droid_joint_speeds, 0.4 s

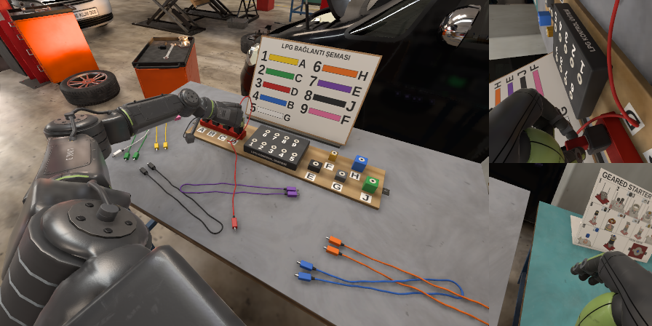R joints 76 79 -63 105 76 -68 40, 495 -393 1036, 4 17 -98, 98 -17 1, 96, tips 15 -12 123, 21 106 124, 4 106 125, -13 107 122, -28 104 102. L joints 44 74 -53 71 130 -32 -124, 575 526 902, 72 30 -62, -37 93 2, 1, tips 17 -36 124, 16 -58 125, 6 -45 63, -10 -43 56, -22 -42 51. Torso joints 407. Base. Head 42 45. Camera 83 54 1378, 53 47 -71, 66 -75 0

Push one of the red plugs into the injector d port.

[0.00, 0.00, 0.00, 0.00, 0.00, 0.00, 0.00, 0.00, 0.000, 0.000, 0.000, 0.000, 0.000, 0.000, 0.000, 0.000, 0.000, 0.000, 0.000, 0.000, 0.000, 0.000, 0.000, 0.00, -0.01, 0.00, 0.00, -0.01, 0.00, 0.00, 0.94, -0.012, 0.082, 0.033, -0.018, -0.084, 0.038, 0.000, 0.000, 0.000, 0.000, 0.000, 0.000, 0.000, 0.000, 0.000, 0.000, 0.000, 0.000, 0.000, 0.00, 0.00]
